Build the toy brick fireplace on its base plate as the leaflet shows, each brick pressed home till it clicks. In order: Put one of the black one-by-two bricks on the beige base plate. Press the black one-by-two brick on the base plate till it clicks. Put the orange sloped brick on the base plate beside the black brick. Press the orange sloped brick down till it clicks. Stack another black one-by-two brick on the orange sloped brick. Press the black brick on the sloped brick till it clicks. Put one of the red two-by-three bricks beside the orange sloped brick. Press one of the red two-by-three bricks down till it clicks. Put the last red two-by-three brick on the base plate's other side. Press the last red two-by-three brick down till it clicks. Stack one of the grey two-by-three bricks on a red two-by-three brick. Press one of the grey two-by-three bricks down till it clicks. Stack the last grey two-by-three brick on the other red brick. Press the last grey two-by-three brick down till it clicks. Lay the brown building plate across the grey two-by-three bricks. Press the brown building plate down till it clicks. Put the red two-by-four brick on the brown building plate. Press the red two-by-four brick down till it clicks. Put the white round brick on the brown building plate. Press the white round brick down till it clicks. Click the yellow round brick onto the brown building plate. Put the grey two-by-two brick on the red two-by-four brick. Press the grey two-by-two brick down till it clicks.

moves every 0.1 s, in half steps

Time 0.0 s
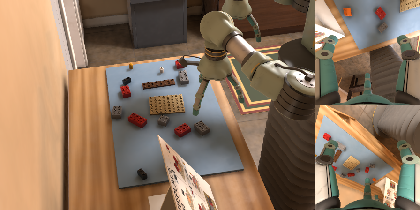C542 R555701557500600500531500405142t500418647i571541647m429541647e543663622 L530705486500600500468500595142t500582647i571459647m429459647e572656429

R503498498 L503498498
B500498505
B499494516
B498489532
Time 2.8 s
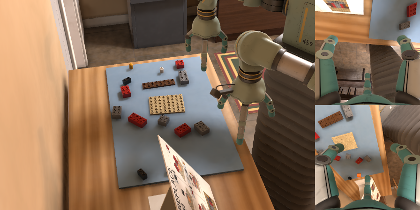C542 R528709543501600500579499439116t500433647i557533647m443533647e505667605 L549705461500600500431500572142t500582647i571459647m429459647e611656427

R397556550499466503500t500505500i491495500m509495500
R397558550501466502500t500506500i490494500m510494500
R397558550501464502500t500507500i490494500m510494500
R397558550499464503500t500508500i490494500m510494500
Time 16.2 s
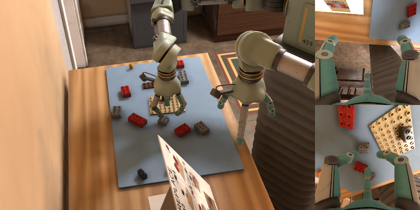C542 R497749518500600500579500561051t500466647i529517646m471517646e502679590 L549705461500600500431500572142t500582647i571459647m429459647e611656427

R507498420500418500500
R508498422500418500500
R508498422498418501500
R508496422499418503500
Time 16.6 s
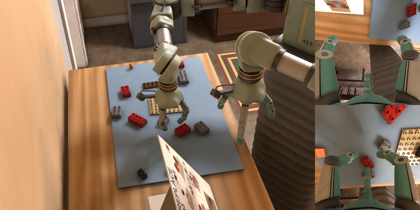C542 R498749504500600500541500591051t500466647i529517646m471517646e501678576 L549705461500600500431500572142t500582647i571459647m429459647e611656427

R508496422498418501500
R507496420500418500500
R508498422500418500500
R507496420501418502500
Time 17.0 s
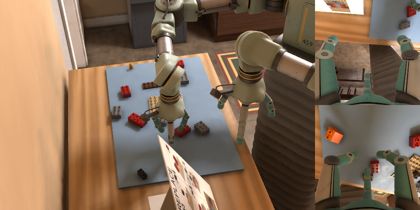C542 R499749491500600500494500600051t500466647i529517646m471517646e502676562 L549705461500600500431500572142t500582647i571459647m429459647e611656427

R506496423498420501500
R506496423498420501500
R507498424500422500500
R508500426500422500500
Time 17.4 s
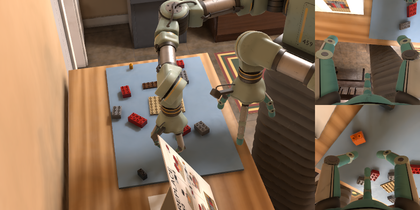C542 R500749477500600500449500586051t500466647i529517646m471517646e505674548 L549705461500600500431500572142t500582647i571459647m429459647e611656427

R507506436500432500500
R506510450498446501500
R505510472498468501500
hold
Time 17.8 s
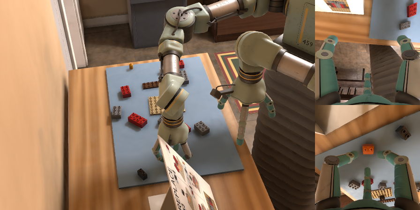C542 R500751469500600500426500567051t500466647i529517646m471517646e509675538 L549705461500600500431500572142t500582647i571459647m429459647e611656427

hold
R503496501
hold
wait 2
R501506502
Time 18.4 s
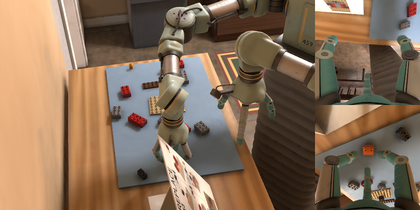C542 R500751469500600500426500567051t500466647i529517646m471517646e509675538 L549705461500600500431500572142t500582647i571459647m429459647e611656427

R499516503
R499524503
R501526502
R501524502
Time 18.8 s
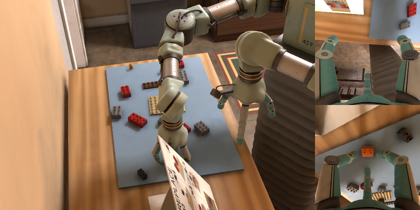C542 R500755469500600500426500567051t500466647i529517646m471517646e509677537 L549705461500600500431500572142t500582647i571459647m429459647e611656427

R503522501t500504500i497498500m503498500
R503514501t500503499i496498499m504498499
R503508501t500503500i498499500m502499500
R501502502t500509500i492495500m508496500
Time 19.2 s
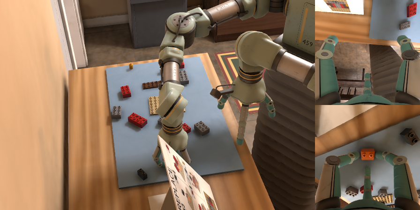C542 R500758469500600500426500567045t500469646i526515646m474515646e510680537 L549705461500600500431500572142t500582647i571459647m429459647e611656427

R501500502t500501500i498499500m502499500
R504500502t500505499i493496498m507496498
Rt500500501i501500500m504498500
Rt500499501m503498501
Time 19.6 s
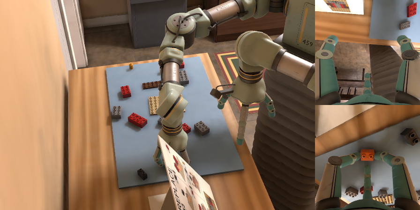C542 R500759469500600500426500567034t500474646i522513646m480512645e510680537 L549705461500600500431500572142t500582647i571459647m429459647e611656427

Rm502499501
Rt500503499i498499500m500499500
Rt500508498i493496498m505497498
Ri492496497m505497497
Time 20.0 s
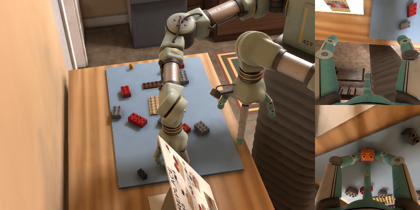C542 R500759469500600500426500567032t500475647i522513646m481510646e510680537 L549705461500600500431500572142t500582647i571459647m429459647e611656427

R503494501t500506498i493495498m505497498
R501480502t500506498i494493498
R501466506500506500500
R502458524500528500500
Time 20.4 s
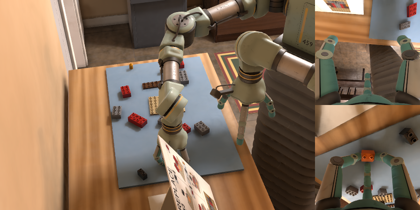C542 R500756469500600500426500567027t500476646i520514646m486508644e509679537 L549705461500600500431500572142t500582647i571459647m429459647e611656427

R503460545500550500500
R501470557500564500500
R501482562500570500500
R499492563500572500500
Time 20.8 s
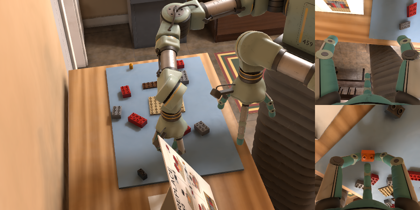C542 R499751477500600500452500587027t500476646i520514647m486508644e506676546 L549705461500600500431500572142t500582647i571459647m429459647e611656427

R500496564500574500500
R500498564502576499500i496492497
R501498566502578499500
R501498566502578499500
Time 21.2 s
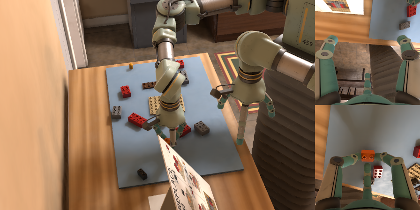C542 R499751488500600500494500600027t500476646i521514646m486508644e503677557 L549705461500600500431500572142t500582647i571459647m429459647e611656427

R500496567500578500500
R500496567500578500500
R501498566500578500500
R501498566500578500500
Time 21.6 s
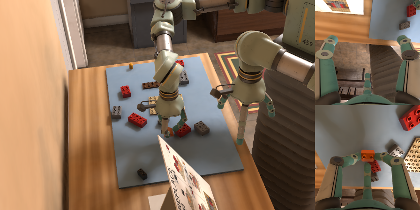C542 R498751500500600500540500592027t500476646i521514646m486508644e501678569 L549705461500600500431500572142t500582647i571459647m429459647e611656427

R501498566500578500500
R500496567503578501500
R501498566502578499500
R500496564500578500500
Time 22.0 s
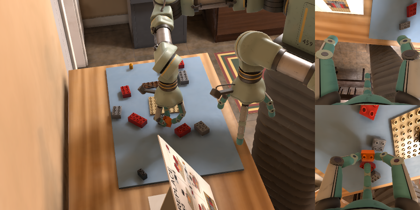C542 R497751511500600500577500564027t500476646i521514646m486508644e501680581 L549705461500600500431500572142t500582647i571459647m429459647e611656427

R500498564500578500500
R500498567500578500500
R500496567500578500500
R501498566500576500500
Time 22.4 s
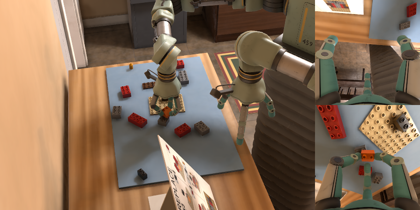C542 R497751523500600500597500523027t500476646i521514646m486508644e503682592 L549705461500600500431500572142t500582647i571459647m429459647e611656427

R501498562501574502500
R501502562502574499500
R501504562502574499500
R501510553500564500500
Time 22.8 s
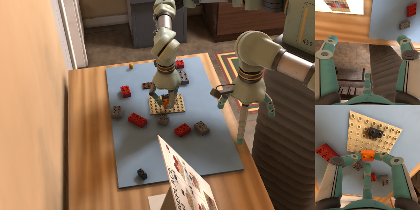C542 R496752533500600500598500479027t500476646i521514646m486508644e505683603 L549705461500600500431500572142t500582647i571459647m429459647e611656427

R501514541500548500500
R501512522500528500500
R502506511
hold
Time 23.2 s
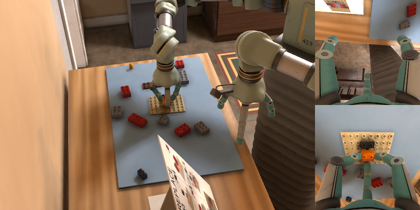C542 R496754539500600500591500458027t500476646i521514646m486508644e507684607 L549705461500600500431500572142t500582647i571459647m429459647e611656427

hold
hold
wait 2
R503500505503498501500
R502502511504496502500
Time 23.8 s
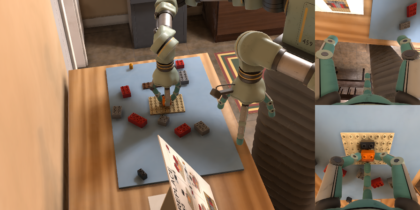C542 R496755539500600500591500458027t500476646i521514646m486508644e507684608 L549705461500600500431500572142t500582647i571459647m429459647e611656427

R502506511504496502500
R501504506
R503506501
R502504499
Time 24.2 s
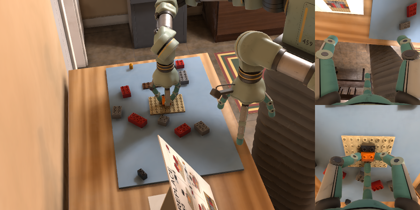C542 R496756540499600502592501460027t500476646i521514646m486508644e507684608 L549705461500600500431500572142t500582647i571459647m429459647e611656427

R503506501
R503504501
hold
hold
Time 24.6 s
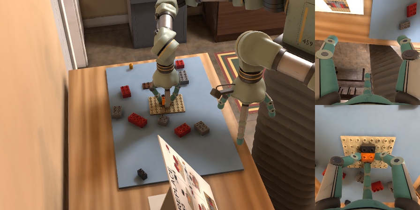C542 R496757540499600502592502460027t500476646i521514646m486508644e507685608 L549705461500600500431500572142t500582647i571459647m429459647e611656427

R503502501t500504499i496494498
R503504501t500501500i499498500
R503502501t500499500i501500500m499500500
Rt500498500i502501500m498501500
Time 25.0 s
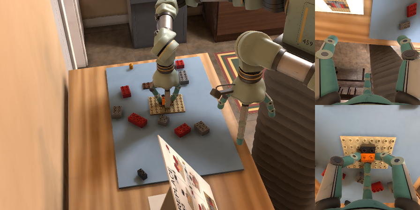C542 R496757540499600502592501460029t500475647i522514646m486508644e507685608 L549705461500600500431500572142t500582647i571459647m429459647e611656427

R502496499t500497500i503501500m496502500
R502492499t500496500i504502500m496503500
R503480501t500495500i506502500m491506502
R504468500i504501500m491506502
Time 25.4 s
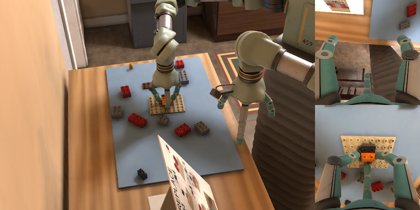C542 R496756540499600502592501460040t500470647i526516646m480512645e507685608 L549705461500600500431500572142t500582647i571459647m429459647e611656427

R503460501i502500500m492505502
R503460501t500505500i497497500m502499501
R504472507497500499500t500512500i490494500m509495501
R504486511t500513500
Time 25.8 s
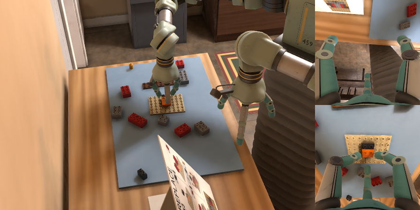C542 R496750541499600501592501460032t500477647i522513647m480512647e507682609 L549705461500600500431500572142t500582647i571459647m429459647e611656427

R504496511497500499500t500513500i490494500m510494500
R502500508t500506500i490494500m505497500
Rt500506500i494496500m505497500
Ri495497500m504498500
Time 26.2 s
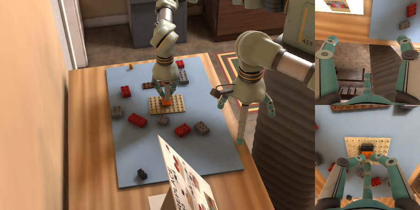C542 R496751542500600500592500460012t500487647i513507647m487507647e508682611 L549705461500600500431500572142t500582647i571459647m429459647e611656427

Rt500504498i496498498m505497498
Rt500511495i487493493m513492493
Rt500501500i499499500m501499500
Rt500501502i500500502m500500502
R503500501t500501502i500500502m501499502
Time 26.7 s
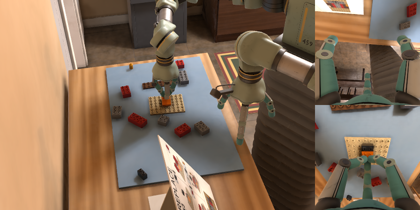C542 R496751542500600500592500460003t500491646i508505646m492505646e508682611 L549705461500600500431500572142t500582647i571459647m429459647e611656427

R503504498t500504501i497499501m503498501
R503510498t500505500i496498500m504497500
R503514498t500504499i495497500
R503518501t500506497i495497497m507496496
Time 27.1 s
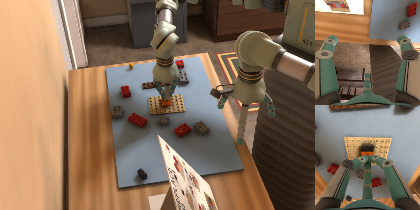C542 R496752542500600500592500460000t500493648i507504648m493504648e508683611 L549705461500600500431500572142t500582647i571459647m429459647e611656427

R503524501t500515492i484490489m518489488
R503530501t500524484i473484477m529483476
R503534501t500529479i467480468m535479466
hold
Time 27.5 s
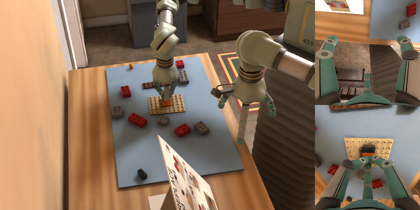C542 R495753542498600500591502459000t500497645i505505646m495505647e508683610 L550705461500600500431500572142t500582647i571459647m429459647e610656427

R509532499t500526482
Ri468479469
hold
hold
R509514499
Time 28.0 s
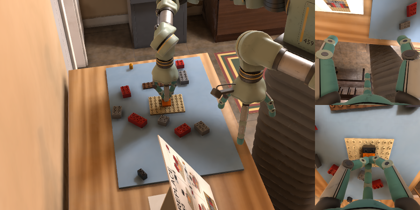C542 R495753542498600500591502459000t500497645i505505646m495505647e508683610 L550705461500600500431500572142t500582647i571459647m429459647e610656428

R510498497
R504478484499504498500
R498462464496512500500t500526482i468480470m533479468
R489460433492524507500t500514489i479487481m522486480
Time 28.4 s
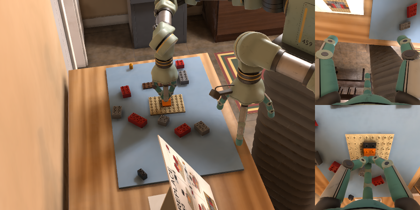C542 R494750538499600500590501456000t500496646i505505646m495505647e507683609 L549705461500600500431500572142t500582647i571459647m429459647e611656427

R481472407491534508500t500490498i503501496m497500495
R475488385490540510500t500473501i521511500m478511499e472514400
R469496375487544510500t500477502i523513502m477513501
R469498370485544511500t500480502
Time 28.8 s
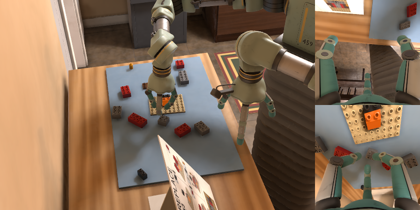C542 R490748519493600494577502436037t500473647i523513646m477513646e503685595 L549705461500600500431500572142t500582647i571459647m429459647e611656427

R468498368485546511500m490506501
R469496370485546511500i504502500
R469496370484546509500
R469496370482544508500
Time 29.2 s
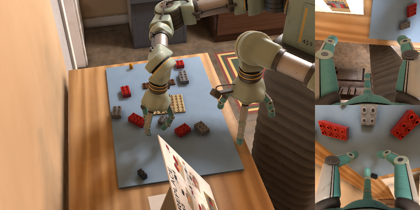C542 R484748496485598489557499418051t500467647i529517647m471517647e502688575 L549705461500600500431500572142t500582647i571459647m429459647e611656427

R469498370482544508500
R469496370482544508500
R468498373481544507500
R471498378481542507500e532506380
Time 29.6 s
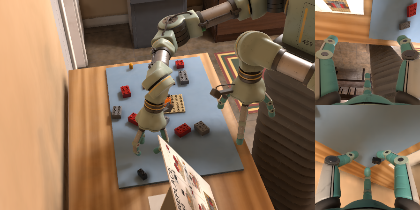C542 R478748474478596483534491406051t500467647i529517647m471517647e505692555 L549705461500600500431500572142t500582647i571459647m429459647e611656427

R474500390482538506500e534498388
R480500414484530505500e531498406
R487504441489520504500e527504431
R494506469
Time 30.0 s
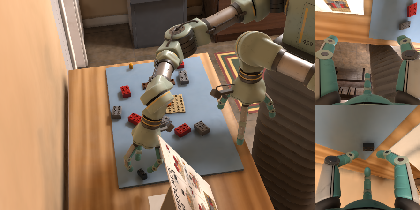C542 R474749459473594480517484403051t500467647i529517647m471517647e510692540 L549705461500600500431500572142t500582647i571459647m429459647e611656427

R499504487497504502500
hold
hold
hold
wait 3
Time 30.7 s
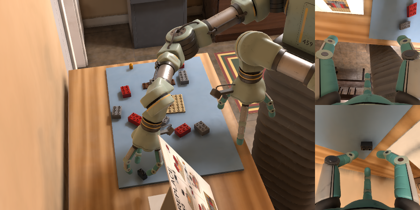C542 R474750458473594479517483403051t500467647i529517647m471517647e511692538 L549705461500600500431500572142t500582647i571459647m429459647e611656427

R502496503
hold
hold
R504496502
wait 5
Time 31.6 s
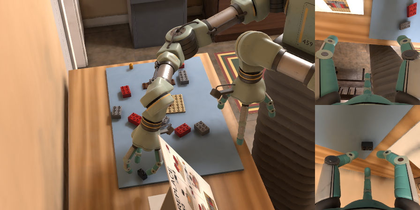C542 R474750458473594479517483403051t500467647i529517647m471517647e511692539 L549705461500600500431500572142t500582647i571459647m429459647e611656427

R503510501
R503524501
R503536501
R501534502t500504500i497498500m503498500
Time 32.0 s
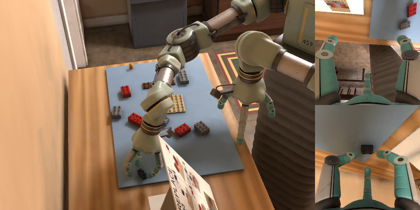C542 R474754458473594479517483403051t500467647i529517647m471517647e512694538 L549705461500600500431500572142t500582647i571459647m429459647e611656427

R502524503t500504499i496498499m504498499
R502512503t500503500i497499500m503498500
R503502501t500503499i496498499m504498499
Rt500499500i501500500m499500500
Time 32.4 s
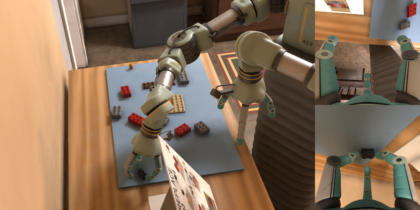C542 R473757458473594479517483403042t500471646i525515646m475515646e512696538 L549705461500600500431500572142t500582647i571459647m429459647e611656427

Rt500499500i500500501m500500501
Rt500503501i498498501m503498501
Rt500508500i496498500
R504498502t500505500i495497500m505497500
Rt500505500i495497500m505497500
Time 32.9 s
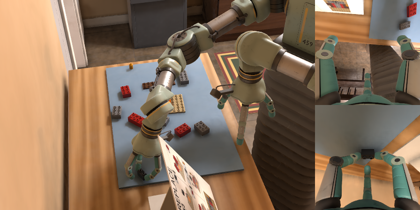C542 R473757458473594479517483403036t500475647i523514647m478513647e513696538 L549705461500600500431500572142t500582647i571459647m429459647e611656427

Rt500502499i496497498m504498498
Rt500505498i493495497m506496497
R503498501m505497497
Rt500507498i493493497m505497498
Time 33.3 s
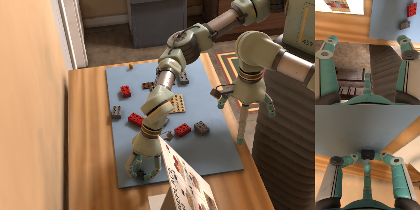C542 R473758458473594479517483403029t500476646i521514646m484509645e513696538 L549705461500600500431500572142t500582647i571459647m429459647e611656427

Ri494493497
hold
hold
R505482504
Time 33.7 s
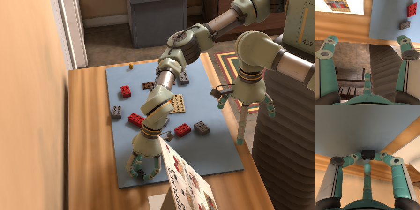C542 R473758458473594479517483403027t500476647i520514646m487508644e513697538 L549705461500600500431500572142t500582647i571459647m429459647e611656427

R507466512500496500500i495492497
R511460535502490499500
R517464562503480498500
R525476592503472498500
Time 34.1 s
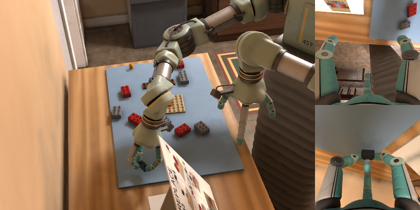C542 R475752465475594478523484404027t500476647i520514646m487507644e509694544 L549705461500600500431500572142t500582647i571459647m429459647e611656427

R529482610502464496500
R534488626502460496500
R535486632502456496500i495491497
R537486636503456498500
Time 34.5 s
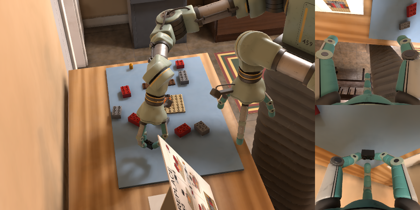C542 R480750486482595474545485412027t500476647i521514646m487507644e503693568 L549705461500600500431500572142t500582647i571459647m429459647e611656427

R537486636503456498500
R539486635501456497500
R539488635501454497500
R537488636499454498500
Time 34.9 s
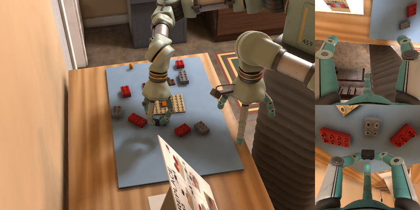C542 R486748509490595471567485427027t500476647i521513646m487507644e504690593 L549705461500600500431500572142t500582647i571459647m429459647e611656427

R537488636499454498500
R537488636497456499500
R537488631497458499500i496491497
R534490619496462500500
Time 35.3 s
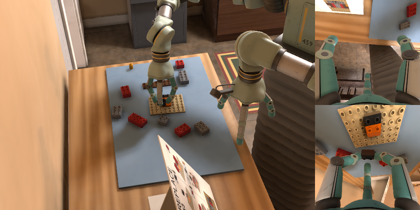C542 R492747532498595468583484447027t500476647i521513647m487507644e511685616 L549705461500600500431500572142t500582647i571459647m429459647e611656427

R529494601496466500500
R522504578498474501500
R515512554498482501500
R510512529500490500500
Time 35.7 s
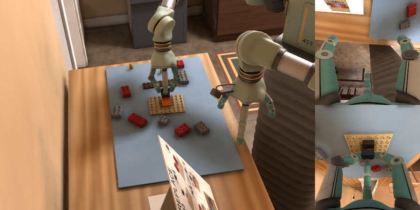C542 R495748545502594466590483460027t500476647i522513647m487507644e518679629 L549705461500600500431500572142t500582647i571459647m429459647e611656427

hold
hold
R503498501
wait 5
R503498498
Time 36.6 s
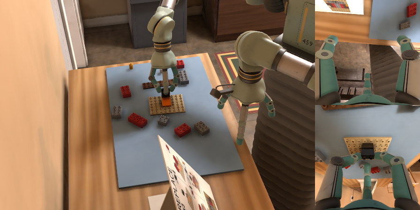C542 R495749546503594466590483461027t500476647i522513647m487507644e519679631 L549705461500600500431500572142t500582647i571459647m429459647e611656427

hold
hold
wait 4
R503498498498502501500
R502498496497504502500
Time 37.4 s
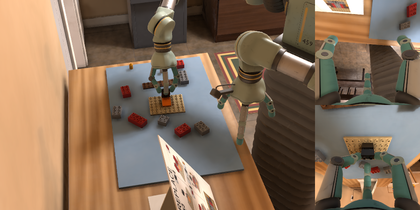C542 R495749546503594466590483460027t500476647i522513647m487507644e519679630 L549705461500600500431500572142t500582647i571459647m429459647e611656427

R502500496
R503502498
R503504501
R503506501
